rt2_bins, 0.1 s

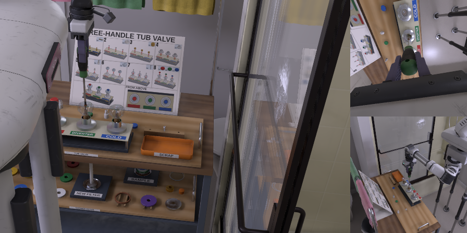R 584 -197 1160, 0 1 -100, -99 10 0, 31. Base. Camera -644 -339 1700, 85 -10 -52, -8 -99 7

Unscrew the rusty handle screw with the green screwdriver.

0 128 128 128 129 128 171 206 128 128 128
